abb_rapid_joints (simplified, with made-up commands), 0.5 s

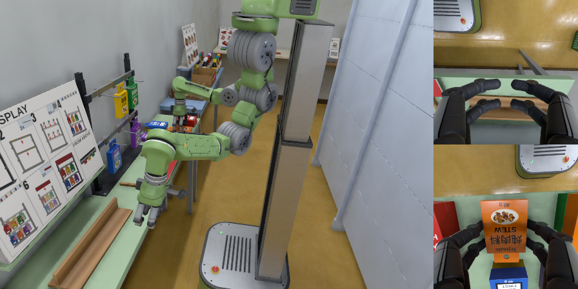R joints 21 -18 52 60 39 -117 -70, 438 -335 27, 0 -1 -100, 2 100 -1, 65, tips 19 -41 147, 18 40 147, -18 40 146, -18 -41 147. L joints 55 -24 55 80 57 -133 -94, 322 482 112, 17 0 -99, 0 100 0, 15, tips 18 15 130, 18 -15 131, -18 -15 131, -18 16 131. Torso joints 738. Base. Camera 75 1075 698, 9 -88 -47, -99 -14 6
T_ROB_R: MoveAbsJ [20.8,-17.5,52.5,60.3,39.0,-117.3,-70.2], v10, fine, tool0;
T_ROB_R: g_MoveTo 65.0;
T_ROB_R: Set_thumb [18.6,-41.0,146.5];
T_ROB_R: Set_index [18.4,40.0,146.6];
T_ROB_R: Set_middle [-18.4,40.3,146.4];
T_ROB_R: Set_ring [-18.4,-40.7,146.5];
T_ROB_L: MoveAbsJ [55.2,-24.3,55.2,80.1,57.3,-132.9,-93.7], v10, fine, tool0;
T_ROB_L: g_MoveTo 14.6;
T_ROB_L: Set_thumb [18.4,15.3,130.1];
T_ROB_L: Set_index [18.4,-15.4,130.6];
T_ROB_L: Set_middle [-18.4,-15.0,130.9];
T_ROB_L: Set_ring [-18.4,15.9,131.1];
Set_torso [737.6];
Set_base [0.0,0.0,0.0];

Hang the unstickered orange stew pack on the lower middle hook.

T_ROB_R: MoveAbsJ [16.8,-29.1,62.4,74.6,45.0,-123.4,-62.6], v200, fine, tool0;
T_ROB_R: g_MoveTo 49.9;
T_ROB_R: Set_thumb [18.6,-26.0,144.5];
T_ROB_R: Set_index [18.4,15.8,141.7];
T_ROB_R: Set_middle [-18.4,16.2,142.4];
T_ROB_R: Set_ring [-18.4,-17.7,142.5];
T_ROB_L: MoveAbsJ [55.2,-25.1,56.7,79.1,57.2,-132.6,-94.0], v20, fine, tool0;
T_ROB_L: g_MoveTo 14.2;
T_ROB_L: Set_thumb [18.4,15.2,130.1];
T_ROB_L: Set_index [18.4,-15.5,130.5];
T_ROB_L: Set_middle [-18.4,-15.1,130.9];
T_ROB_L: Set_ring [-18.4,15.5,131.0];
Set_torso [736.1];
Set_base [0.0,-0.1,0.0];
